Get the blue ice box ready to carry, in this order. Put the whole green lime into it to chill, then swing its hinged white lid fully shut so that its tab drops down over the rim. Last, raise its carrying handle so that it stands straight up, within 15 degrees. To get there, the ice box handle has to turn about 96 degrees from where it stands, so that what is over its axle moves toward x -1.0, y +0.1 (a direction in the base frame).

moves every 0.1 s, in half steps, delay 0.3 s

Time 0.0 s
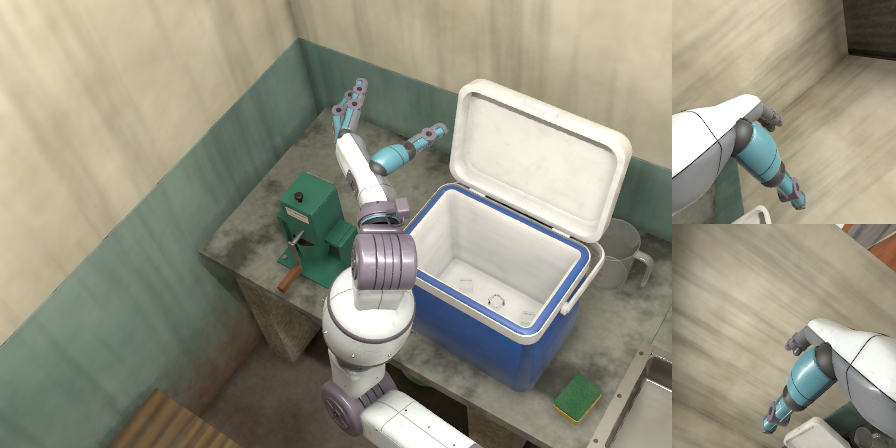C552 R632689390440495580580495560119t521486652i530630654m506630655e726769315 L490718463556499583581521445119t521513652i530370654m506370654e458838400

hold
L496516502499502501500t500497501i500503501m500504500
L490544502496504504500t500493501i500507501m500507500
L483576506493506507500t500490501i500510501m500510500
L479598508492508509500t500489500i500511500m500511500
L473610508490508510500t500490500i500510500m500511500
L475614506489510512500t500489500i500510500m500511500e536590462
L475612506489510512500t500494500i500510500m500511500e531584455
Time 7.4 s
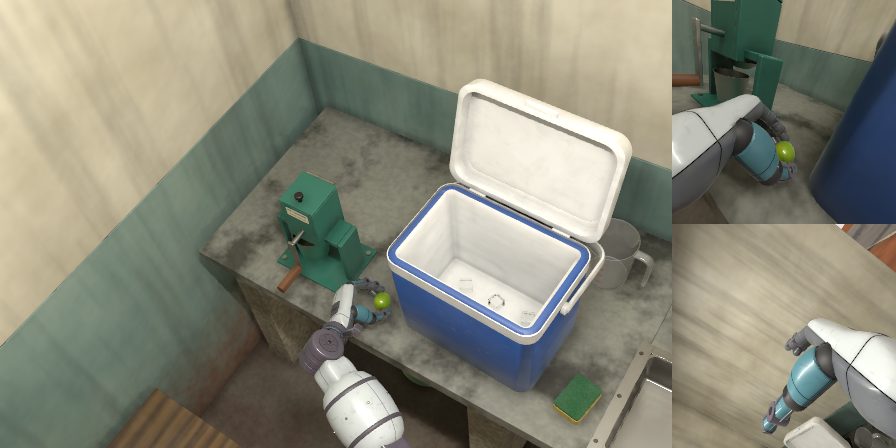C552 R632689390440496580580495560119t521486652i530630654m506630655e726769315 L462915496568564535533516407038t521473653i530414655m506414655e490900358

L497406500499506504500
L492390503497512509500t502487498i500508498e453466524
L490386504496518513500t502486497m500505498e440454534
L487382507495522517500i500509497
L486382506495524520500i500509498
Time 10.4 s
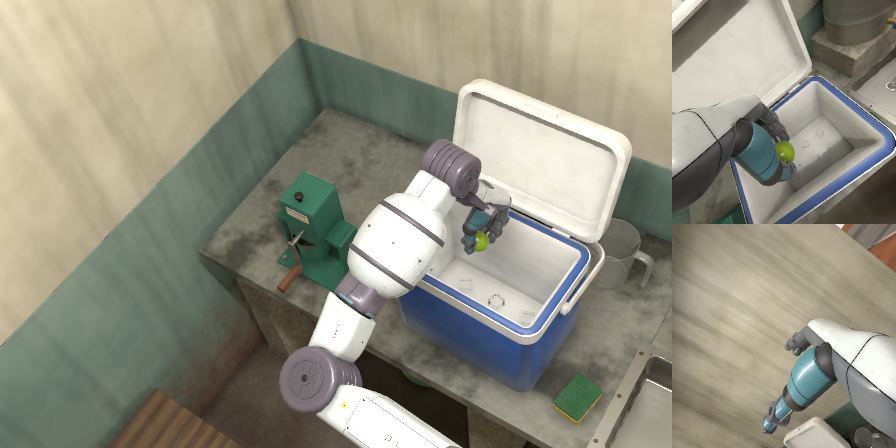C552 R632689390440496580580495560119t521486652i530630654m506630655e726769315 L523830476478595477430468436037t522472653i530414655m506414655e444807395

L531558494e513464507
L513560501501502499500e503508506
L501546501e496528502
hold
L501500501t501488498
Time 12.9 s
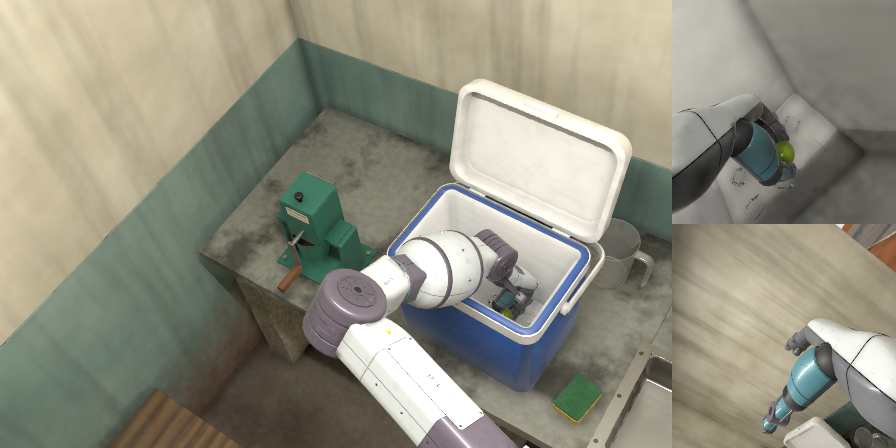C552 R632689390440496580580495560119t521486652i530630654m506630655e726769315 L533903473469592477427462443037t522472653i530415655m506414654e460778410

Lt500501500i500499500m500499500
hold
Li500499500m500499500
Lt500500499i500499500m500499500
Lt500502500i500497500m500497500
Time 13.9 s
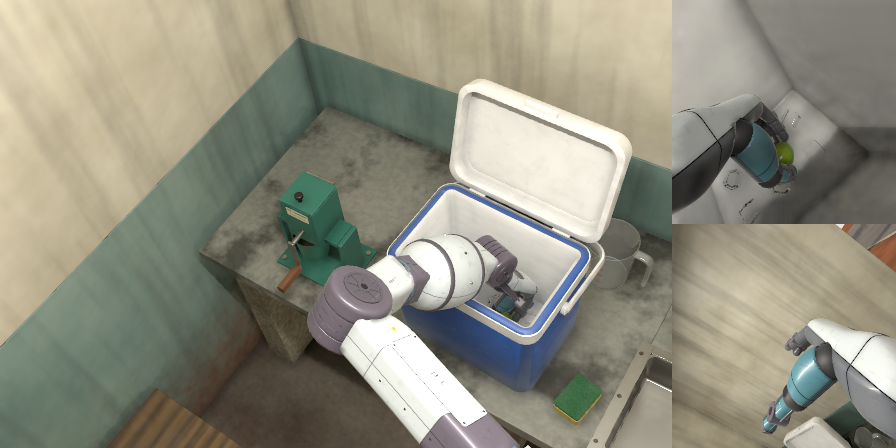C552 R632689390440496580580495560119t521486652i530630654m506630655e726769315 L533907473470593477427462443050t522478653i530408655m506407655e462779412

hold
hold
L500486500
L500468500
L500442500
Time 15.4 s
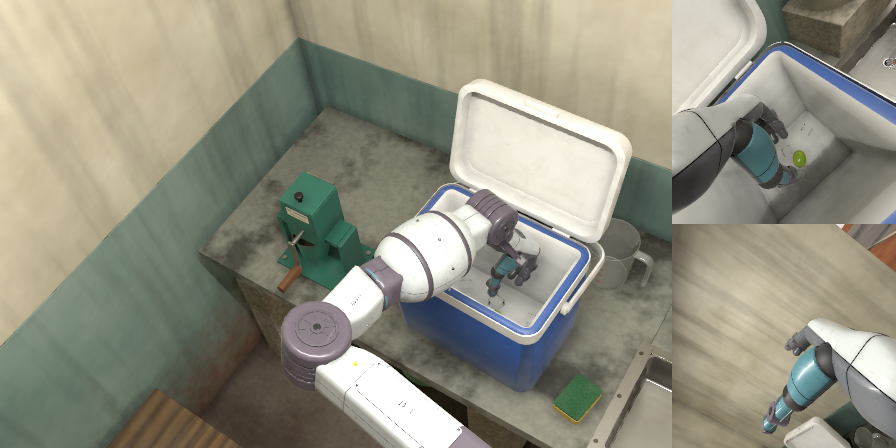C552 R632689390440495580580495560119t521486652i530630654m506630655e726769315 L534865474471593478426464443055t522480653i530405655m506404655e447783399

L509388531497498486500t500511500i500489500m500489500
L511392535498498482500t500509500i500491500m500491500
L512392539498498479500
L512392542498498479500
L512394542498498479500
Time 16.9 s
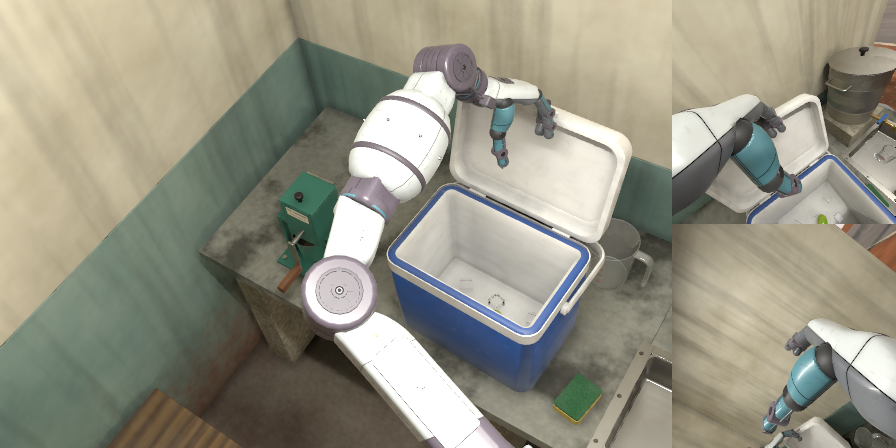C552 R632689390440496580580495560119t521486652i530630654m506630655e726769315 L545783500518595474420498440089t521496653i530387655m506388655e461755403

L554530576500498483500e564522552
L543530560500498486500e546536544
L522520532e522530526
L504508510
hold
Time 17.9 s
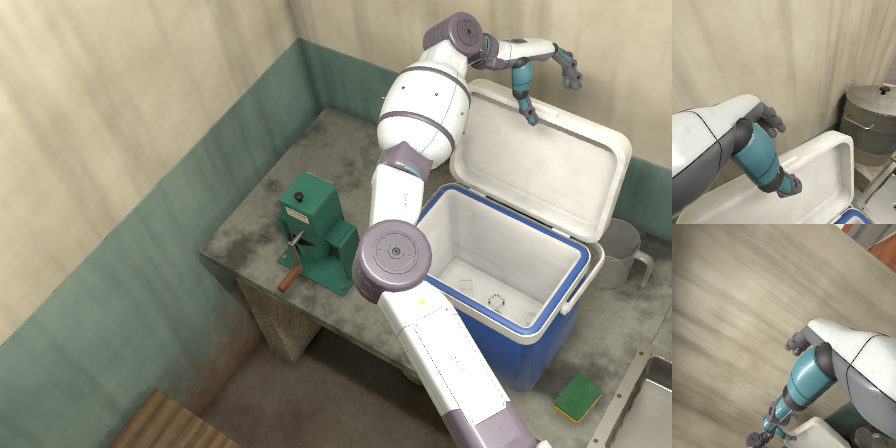C552 R632689390440495580580495560119t521486652i530630654m506630655e726769315 L560780522538589474423514438089t521497653i530387655m506387655e481756419

L500500500
hold
L501502501
hold
L499510501
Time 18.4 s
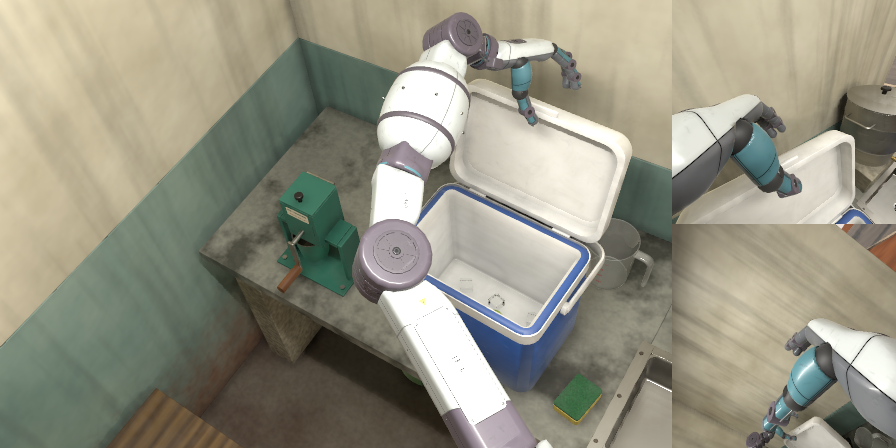C552 R632689390440496580580495560119t521486652i530630654m506630655e726769315 L560781522538589474423514437089t521497653i530387655m506387655e482756419

L501532501e489528503
L500556500t500496500i500502500m500503500e480546506
L496572499i500504500m500504500
L493568496t500498500i499500500m500501500
L493556490t500494500i500503500m500502500
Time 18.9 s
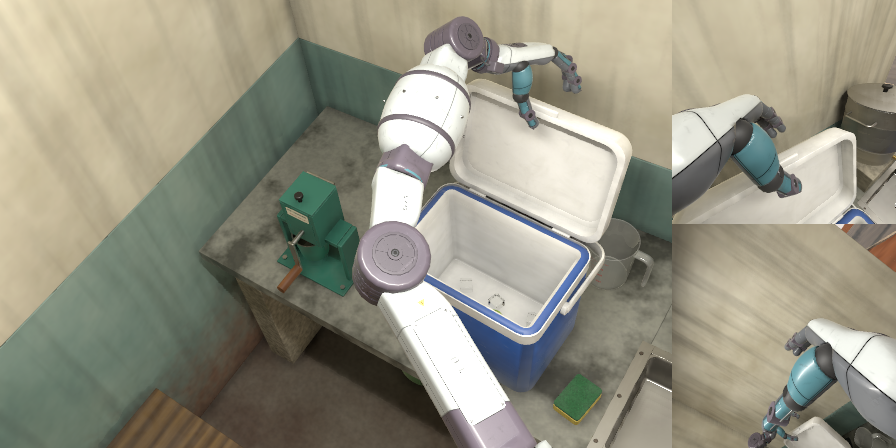C552 R632689390440495580580495560119t521486652i530630654m506630655e726769315 L560785522537589474423514438089t521496653i530387655m506387655e481758419

L488530486500498500500t500498500i500501500m500502500
L481498479501496501500t500495500i500506500m500506500
L468472473504492501500t500493500i500507500m500509500
L458464457507488504500t500490500i500510500m500511500
L446466443506486506500t500489500i500498500m500511500
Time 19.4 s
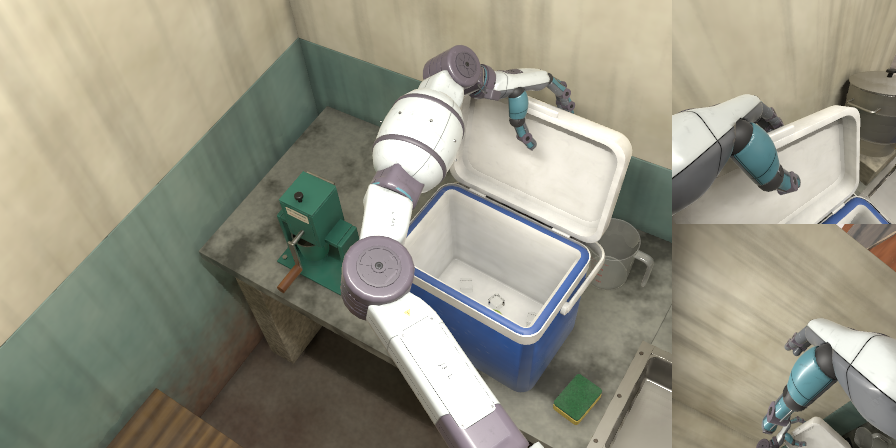C552 R632689390440496580580495560119t521486652i530630654m506630655e726769315 L558798520537589474424513437079t522491653i530391655m506392655e475767418

L440470432506484506500t499500500i500500499m500498500
L437480429507484507500t500499500i500502500m500497499
L437496427509484505500t500495499i500508500m500498499
L440508429511484503500t501494499i500505500
L443520432517486497500t500493500i500504500m500502500
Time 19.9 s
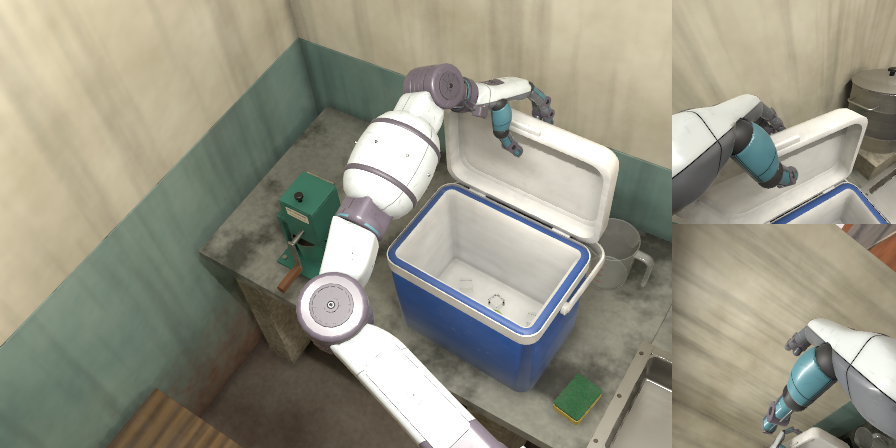C552 R632689390440495580580495560119t521486652i530630654m506630655e726769315 L546791508537592483431514429063t521481653i530395654m506401655e457771406

L446524435521486492500t500493499i500507499m500507499e452654438
L446534435525486491500t500492499i500508499m500508499
L445538434528484491500t500493499i500507499
L447546436531482491500t500498500i500502500m500502500
L449552440531482491500t500504501i500499501m500501501
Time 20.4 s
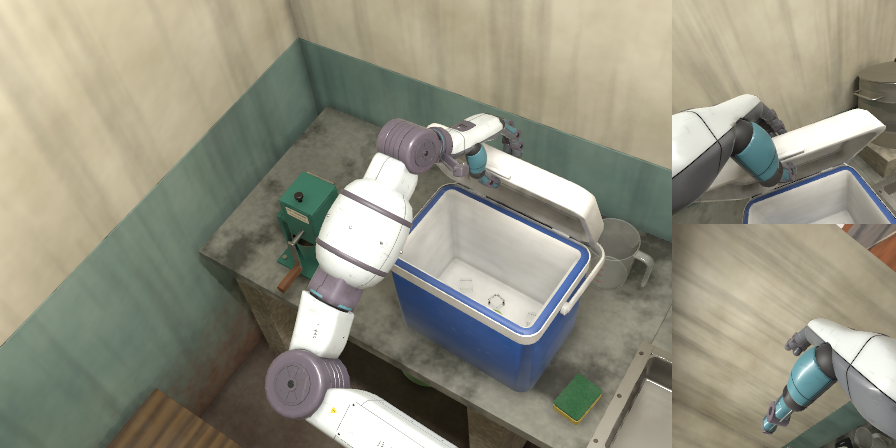C552 R632689390440496580580495560119t521486652i530630654m506630655e726769315 L532794491539592502442527423049t522473652i530404654m506404654e440803391

L452558443530482492500t500510501i500494501m500496501e506642401
L455564446528482494500t500506501i500497501m500500501
L458568449528480494500t500507500i500496500m499497500
L463570451528480494500t501503500i500499500m499500500
L466574454530480495500t501505500i500496500m500496500
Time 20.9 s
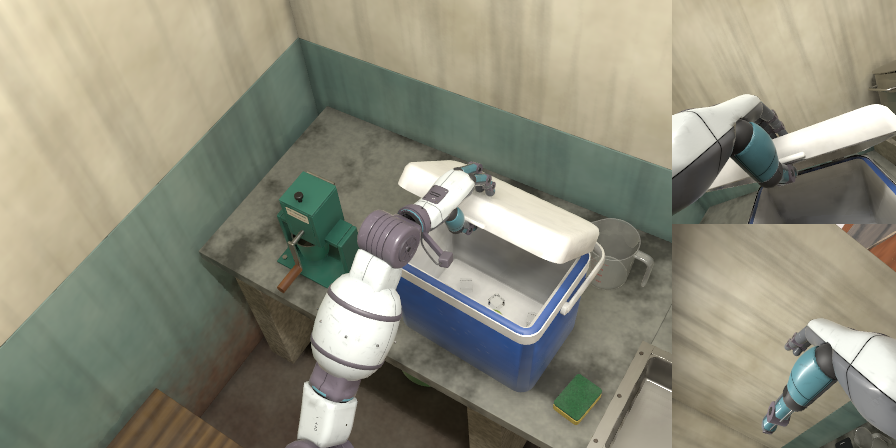C552 R631689390440496580580495560119t521486652i530630654m506630655e726769315 L519806477544583534458553426056t521480653i530404655m506403655e438844369

L471578458530480495500t501502500i500499500m500499500
L478576465527480495500t501504500i500496500m500496500
L484568471523482497500t501506500i500494500m500494500
L485554475513490498500t501507500i500493500m500493500
L481542476506496500500
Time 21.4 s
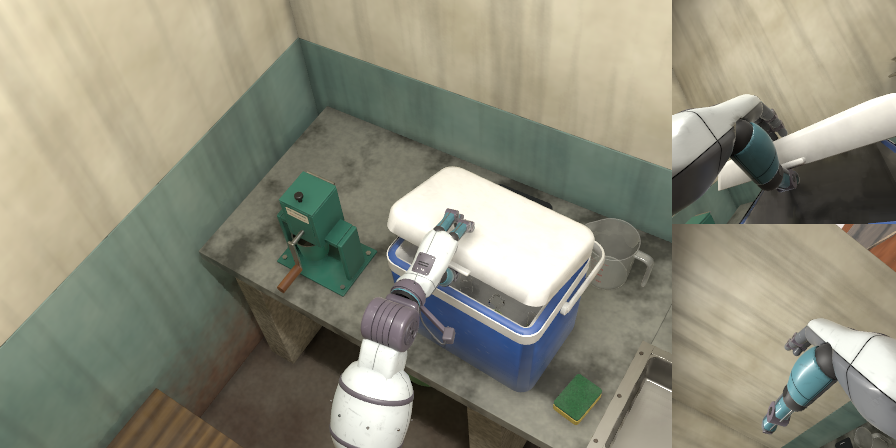C552 R631689390440496580580495560119t521486652i530630654m506630655e726769315 L510824467539568562475573436066t521487653i530400655m506400655e449877339

L481528476
L482522478
L485522481t500497500
L487526485t500496500
L490530488t500495500
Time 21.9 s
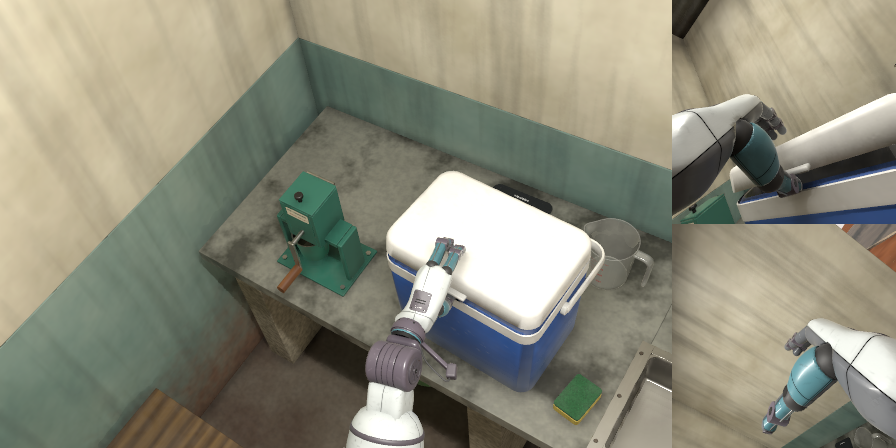C552 R632689390440496580580495560119t521486652i530630654m506630655e726769315 L506835461536561571480579442083t522496653i530394655m506393655e460889319

L494530492t500494500
L496522496t500497500
hold
hold
hold
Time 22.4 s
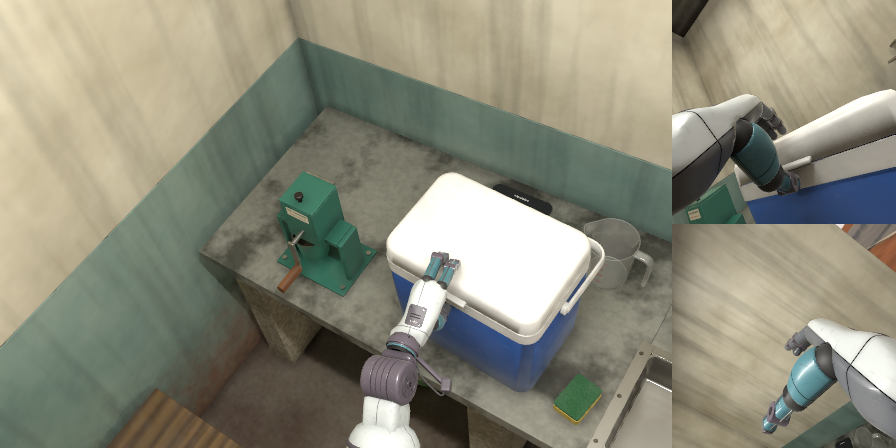C552 R632689390440496580580495560119t521486652i530630654m506630655e726769315 L503842457536561570480579442078t522491653i530393655m506393655e460889310

hold
hold
L501498499
L500496497
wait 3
L494494492
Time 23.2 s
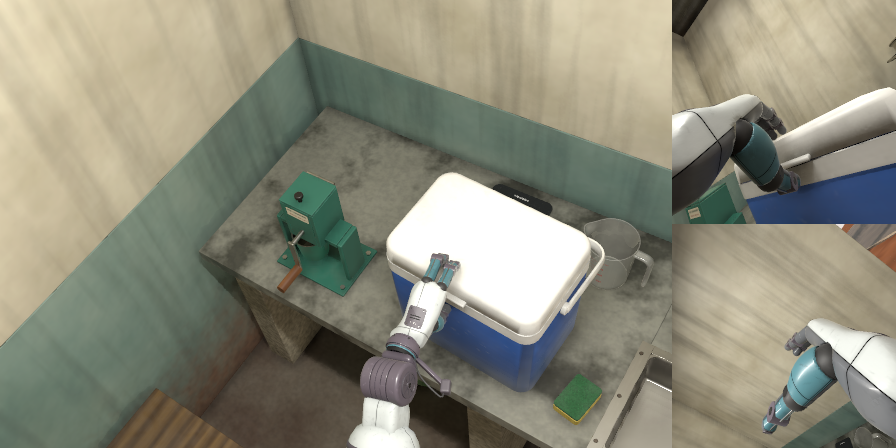C552 R632689390440496580580495560119t521486652i530630654m506630655e726769315 L503842457536562570480578442077t522491653i530393655m506393655e460889310

L487482482497500500500
L488444483489502506500
L497410494478504512500
L515406517469504518500
L531428535465504519500
L545454551465504522500
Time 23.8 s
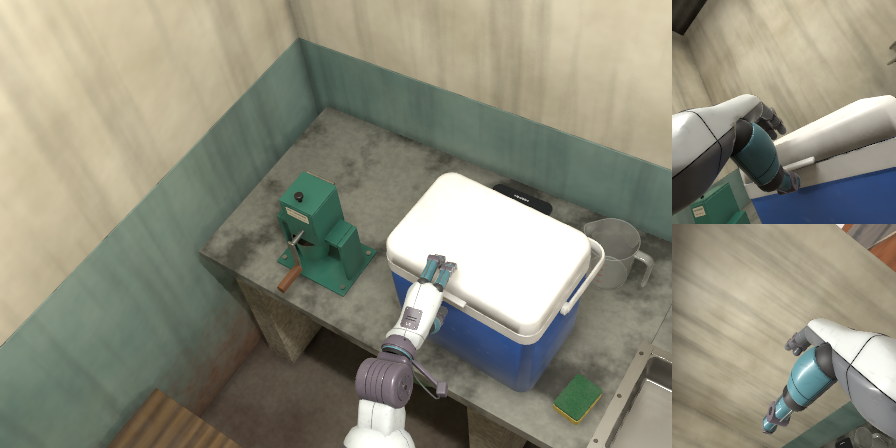C552 R632689390440495580580495560119t521486652i530630654m506630655e726769315 L501837454535564568478577439077t522491653i530393655m506393655e456885310

L555474558467504521500
L560488565467504521500
L561494566465504519500
L563498568467504521500
L565500568467504521500
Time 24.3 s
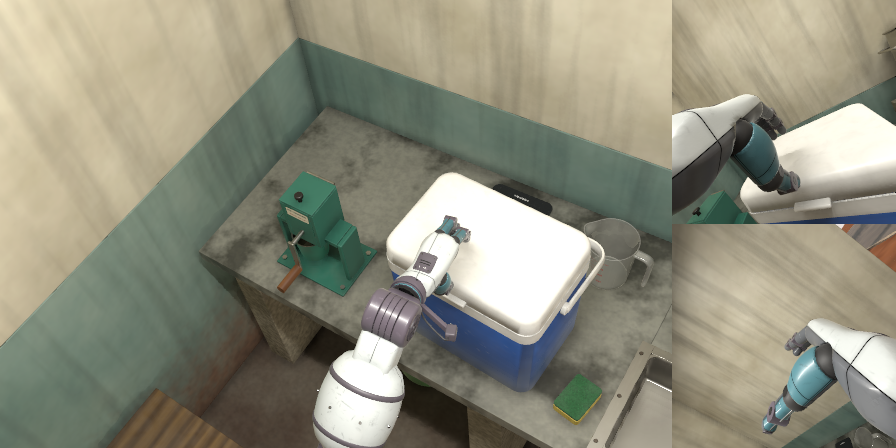C552 R632689390440495580580495560119t521486652i530630654m506630655e726769315 L510822463524587542464548420077t522491653i530393655m506393655e433851348

L567500569467504521500
L565500568467504521500
L564500566468504519500
L563502565468504519500
L561502566469504518500
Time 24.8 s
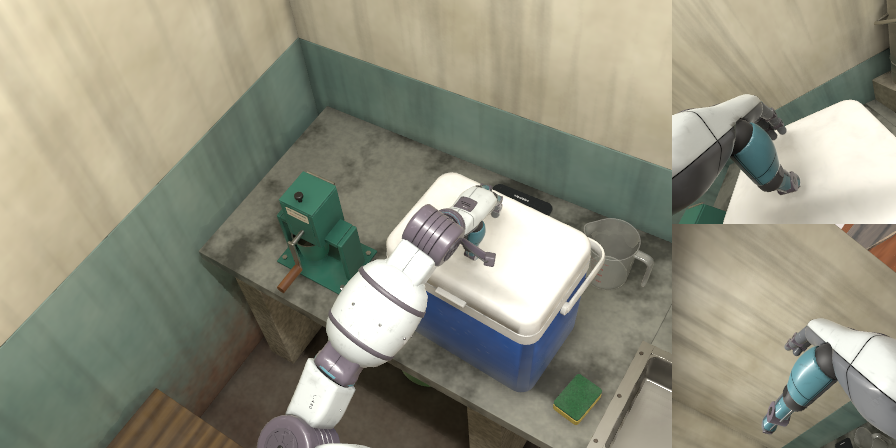C552 R632689390440496580580495560119t521486652i530630654m506630655e726769315 L524822478509598515455518412077t522491653i530393655m506393655e433822375

L561502566469504518500
L563504568468504519500e606376592
L565504568468504519500e626394594
L565510568467504521500e641416593
L563512568468504519500
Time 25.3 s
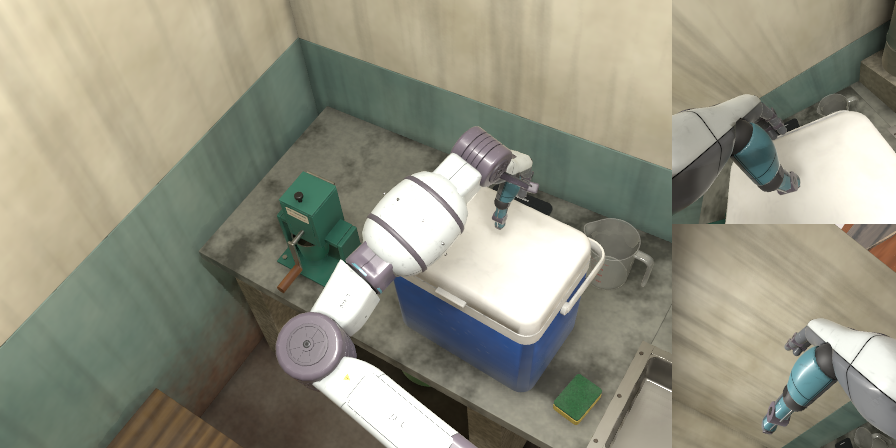C552 R632689390440496580580495560119t521486652i530630654m506630655e726769315 L539823493492599486452484414077t522491653i530393655m506393655e449785401

L558532561468504519500
L549554552469504518500
L532570533478502515500
L513574515486502509500
L497550503
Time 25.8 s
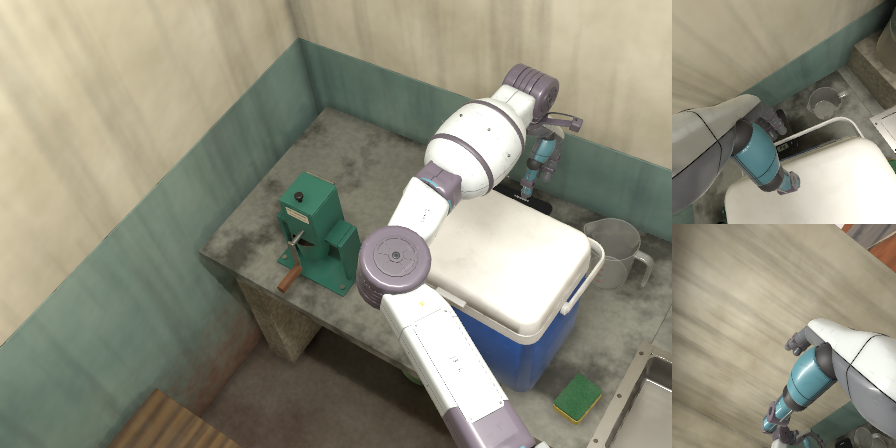C552 R632689390440496580580495560119t521486652i530630654m506630655e726769315 L555827510473585455455448428077t522491653i530393655m506393655e493765427

L496520499499500501500
hold
hold
L501500501
hold
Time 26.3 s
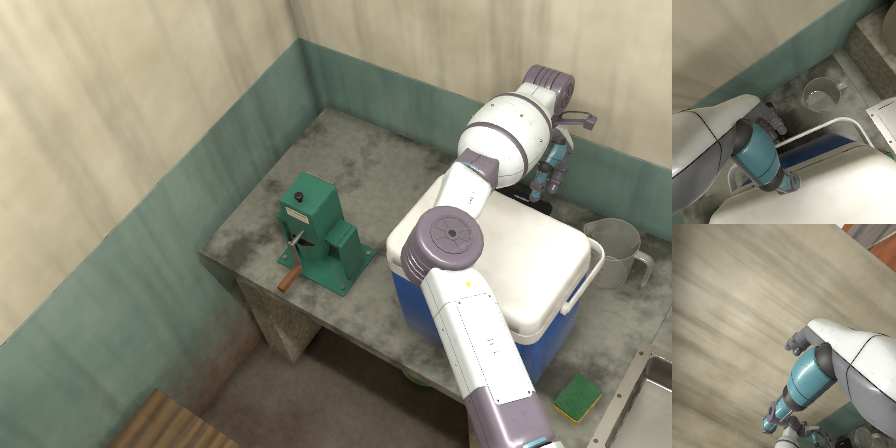C552 R632689390440496580580495560119t521486652i530630654m506630655e726769315 L557839513468579447457438434077t522491653i530393655m506393655e502768431

hold
L497500500
hold
L499500501
hold
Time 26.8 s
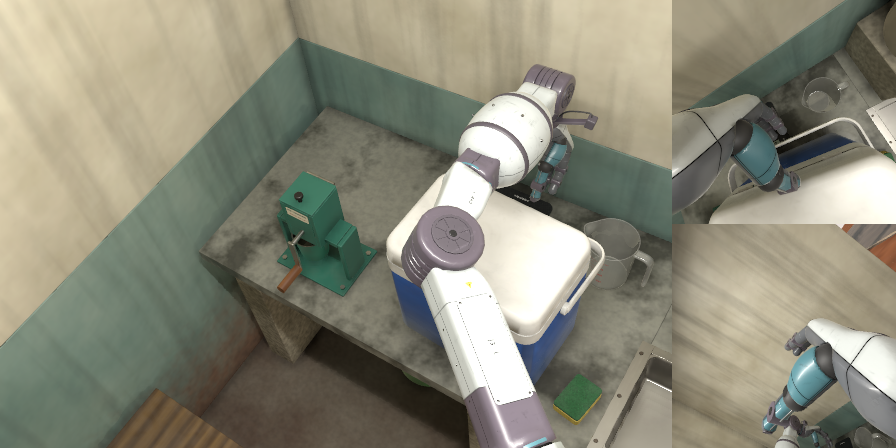C552 R632689390440496580580495560119t521486652i530630654m506630655e726769315 L557839513468579447458438434077t522491653i530393655m506393655e502768431

hold
Lt502499501i500497500
Lt528486501i501486498m500490501
Lt559455489i504457487m500471502
Lt567426467i506444475m500443490
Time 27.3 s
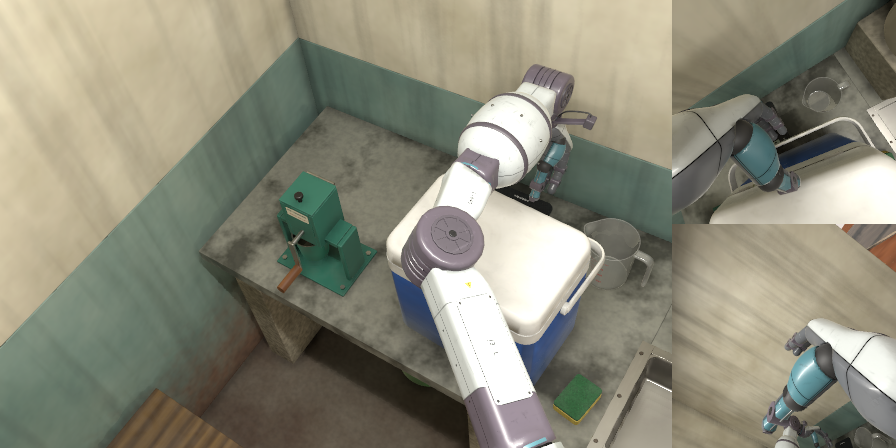C552 R632689390440496580580495560119t521486652i530630654m506630655e726769315 L557839513468579447458438434077t522491653i530393655m506393655e502768431

Lt538409447i506448469m501436477
Lt495420447m501455476
Lt480452467i502487487m501479485
Lt484481488i501498497
Li499515511m500507505
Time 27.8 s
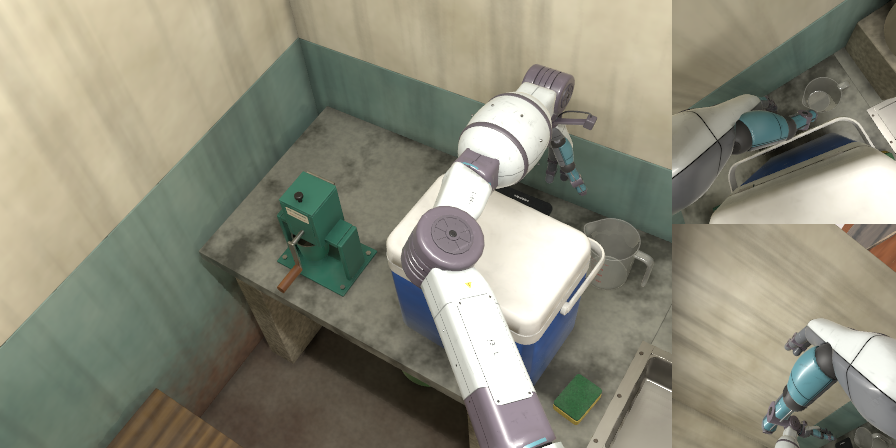C552 R632689390440496580580495560119t521486652i530630654m506630655e726769315 L557839513468579447458438434057t598407614i536331628m506329642e502768431

Lt502503502i497544518m500533515
Lt501504504i496564510m500560512
Lt502504504i497555497m500563498
Lt505505503i499530493m500542492
hold
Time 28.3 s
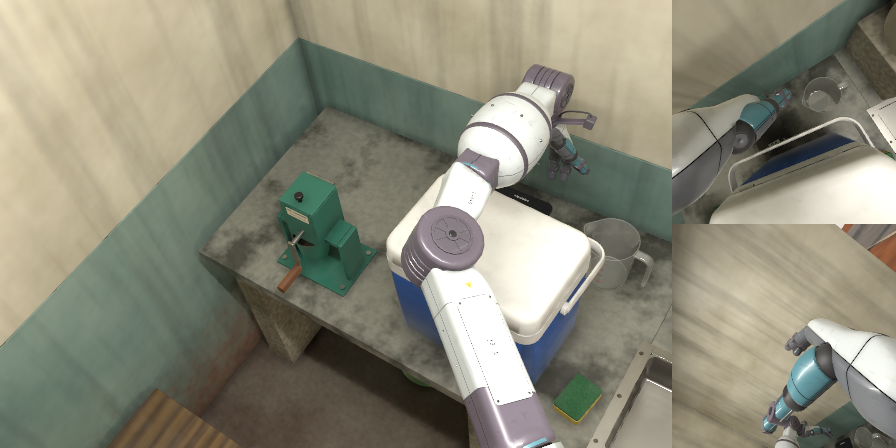C552 R632689390440496580580495560119t521486652i530630654m506630655e726769315 L557839513468579447458438434000t579377595i534368639m506351648e502768431

Lt503503501i500504498m500506497
hold
L500510500
L498536496
L496568493
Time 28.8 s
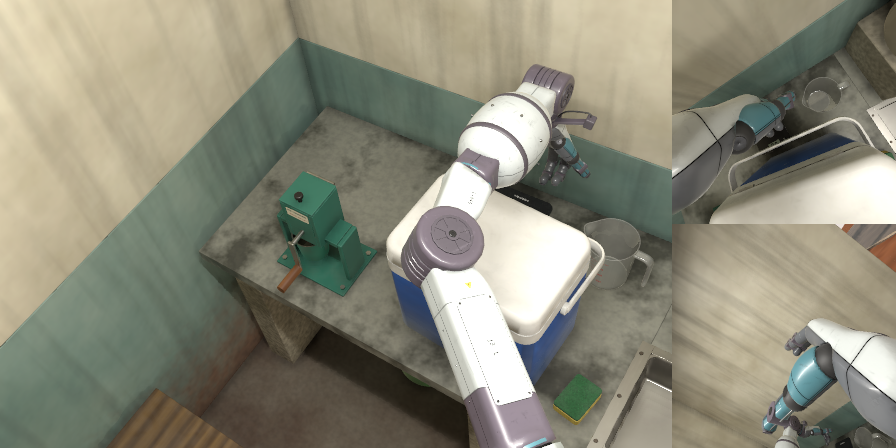C552 R632689390440496580580495560119t521486652i530630654m506630655e726769315 L557839513468579447458438434000t583382598i533398631m506394639e502768431

L494596492
L493610490
L493608490
L490590488
L485566478
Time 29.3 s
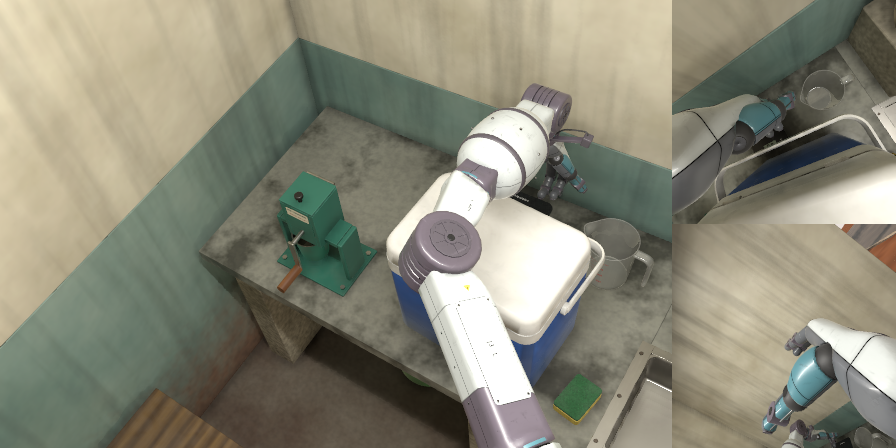C552 R632689390440496580580495560119t521486652i530630654m506630655e726769315 L556856511468578447458438434000t583382598i533399630m506394638e500774432

L479542472
L477518472
L482494478503500497500
L491474489506500497500
L499454499507502496500e470490485
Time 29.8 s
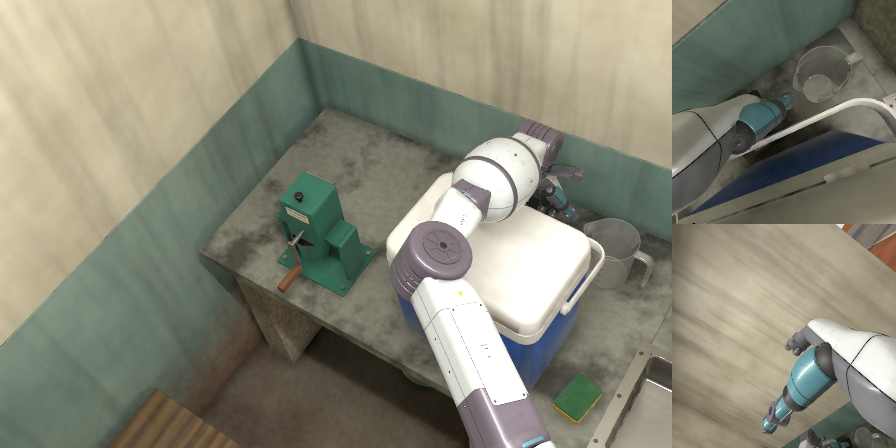C552 R632689390440496580580495560119t521486652i530630654m506630655e726769315 L553871507468579447458438434000t583382598i533399630m506394638e496779431

L503438503510502493500
L499424501514502488500
L494414494519502483500
L490414488524504481500i500501500
L487430485522504482500
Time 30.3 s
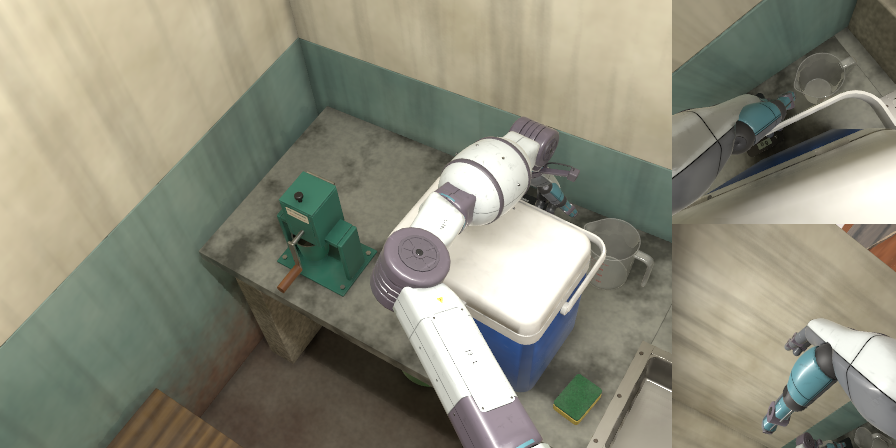C552 R632689390440495580580495560119t521486652i530630654m506630655e726769315 L551862505471583453455444430000t583382598i533399630m506394638e487777427

L485450483518502484500
L487460485517500485500
L485462483517502485500
L483460481517502485500
L478462477517502485500i500501499
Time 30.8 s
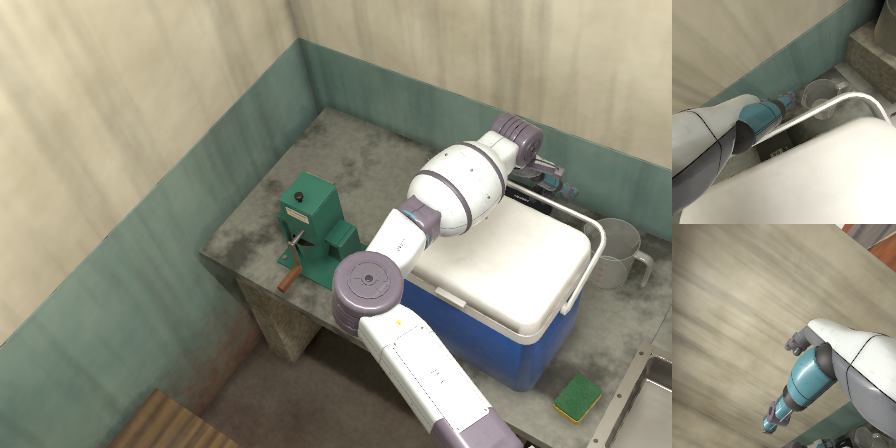C552 R632689390440495580580495560119t521486652i530630654m506630655e726769315 L549844503484594471446467423000t583382598i533399630m506394638e466777415

L480462475517502485500
L475462471518502484500
L466458460522504480500
L456454450528504477500
L453458445528504477500
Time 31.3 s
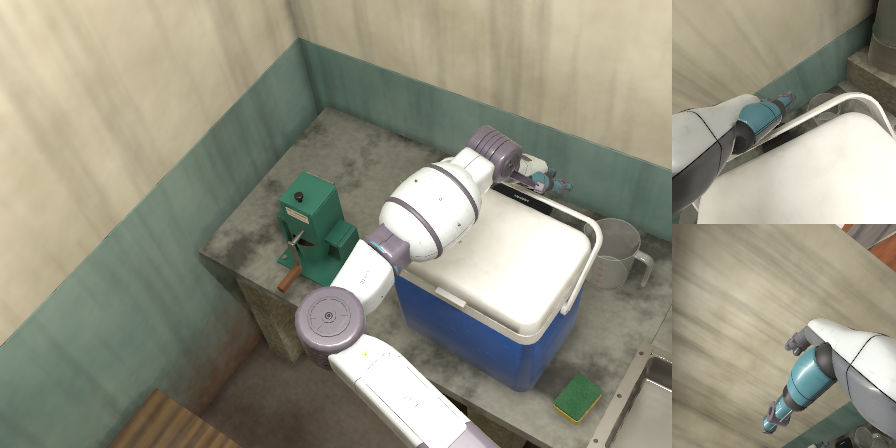C552 R632689390440495580580495560119t521486652i530630654m506630655e726769315 L545836498495599485441485420000t583382598i533400629m506394638e454783406

L455468446525504477500
L461478452521504478500i500500501e455590419
L464486457518504481500e466578426
L468492464514502485500
L472494468511502488500
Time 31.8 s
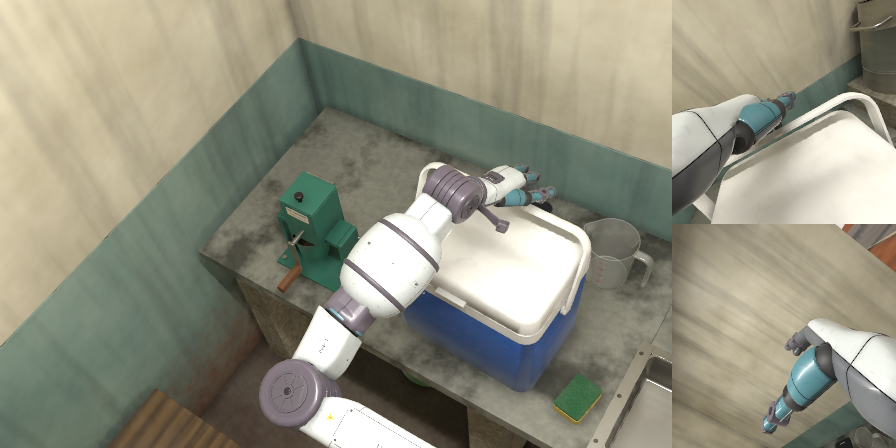C552 R631689390440495580580495560119t521486652i530630654m506630655e726769315 L536826487514599508439516422000t583382598i533400629m506394638e437806386

L478492474
L482494478
L488494483
L493498487
hold
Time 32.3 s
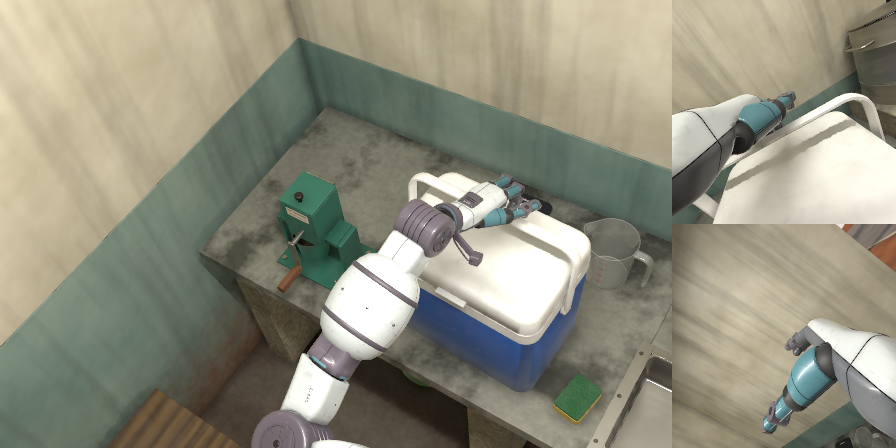C552 R631689390440496580580495560119t521486652i530630654m506630655e726769315 L529823479524595519440530426000t583382598i533400630m506394638e431822371

hold
L499500501
hold
L499500499
L497500494
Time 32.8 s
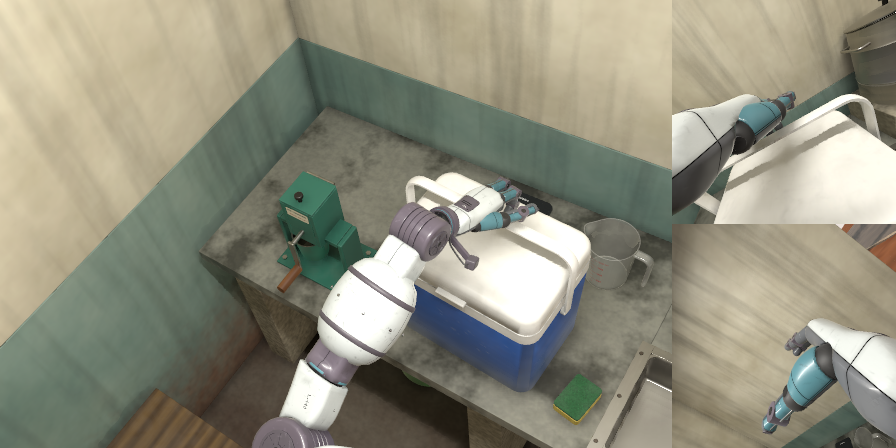C552 R632689390440496580580495560119t521486652i530630654m506630655e726769315 L528822476524595518440529426000t583382598i533400630m506394638e431824369

L496500493
L494500494
L499498499
L504492507
L510472512
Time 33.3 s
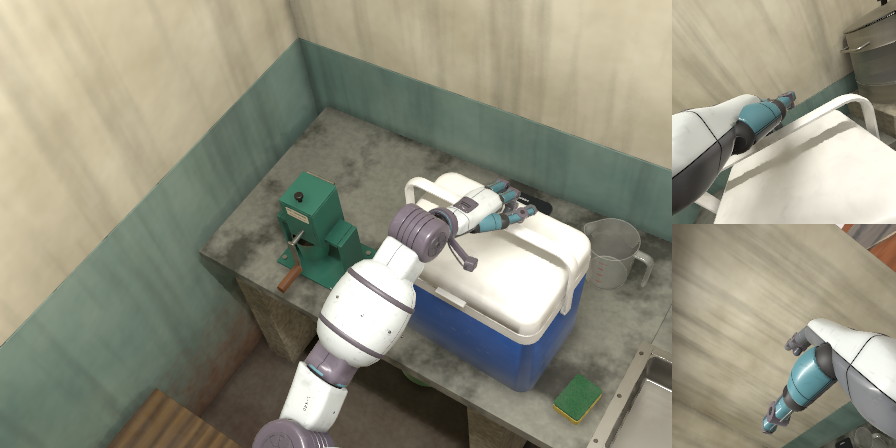C552 R632689390440496580580495560119t521486652i530630654m506630655e726769315 L527822476524595518440529426000t583382598i533400630m506394638e430824368

L510434512
L501402501
L490388485e508466530
L475392468e502478513
L466398454
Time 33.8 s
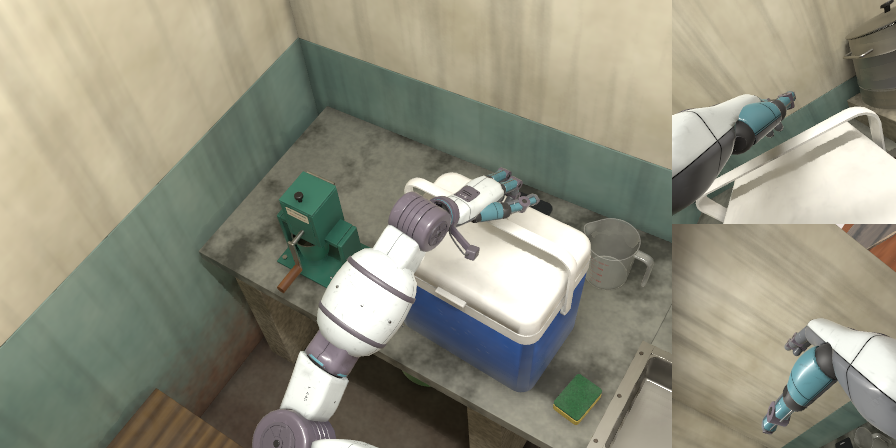C552 R632689390440496580580495560119t521486652i530630654m506630655e726769315 L528814478524595518440529426000t583382598i533400630m506394638e431821372

L461408452
L465424456
L475444468
L488472483
hold
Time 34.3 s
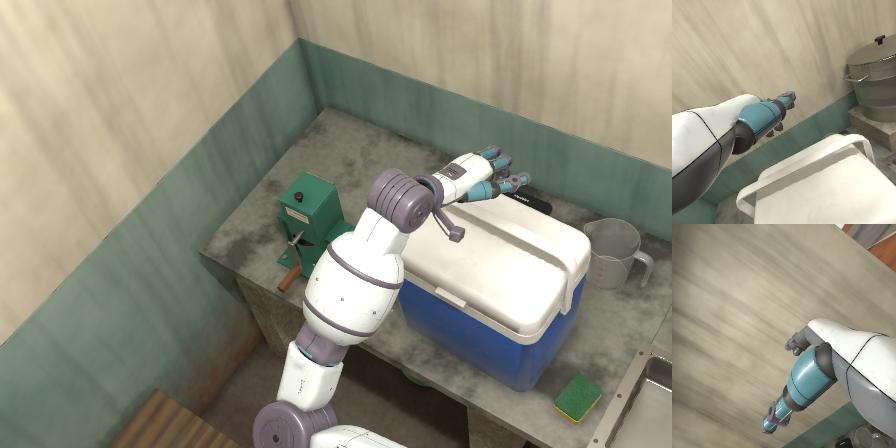C552 R632689390440495580580495560119t521486652i530630654m506630655e726769315 L520786467525595518440530426000t583382598i533400630m506394638e433817376

hold
hold
hold
hold
L501500499
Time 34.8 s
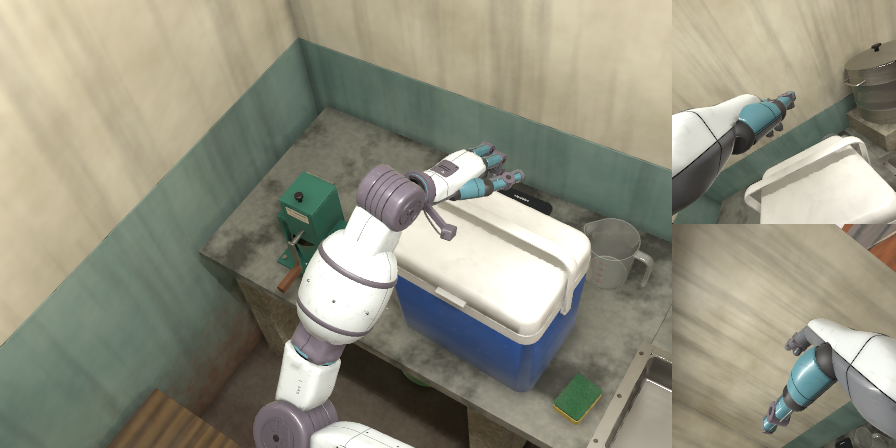C552 R632689390440496580580495560119t521486652i530630654m506630655e726769315 L519782465524595518440529426000t583382598i533400630m506394638e433816377

hold
hold
hold
hold
hold
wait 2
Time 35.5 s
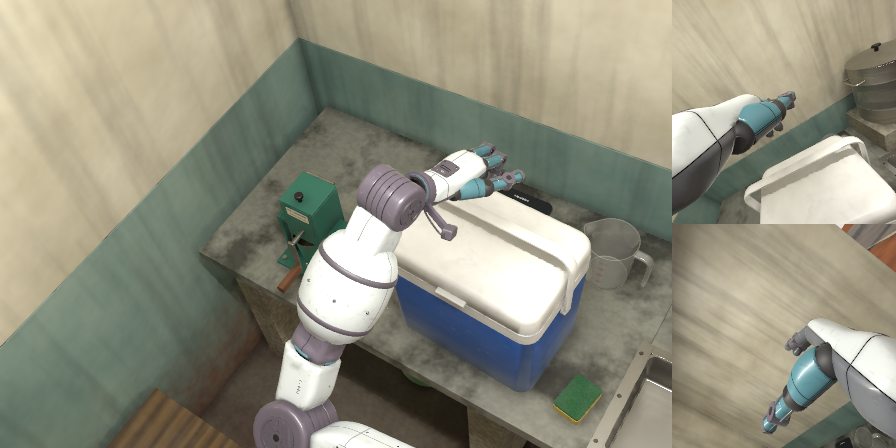C552 R632689390440496580580495560119t521486652i530630654m506630655e726769315 L519782465524595518440529426000t583382598i533400630m506394638e433816377

hold
hold
hold
hold
hold
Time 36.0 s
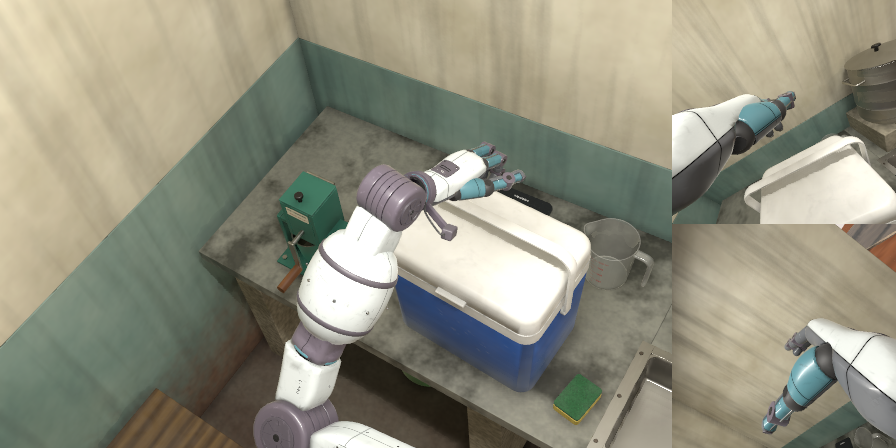C552 R632689390440496580580495560119t521486652i530630654m506630655e726769315 L519782465524595518440529426000t583382598i533400630m506394638e433816377

done
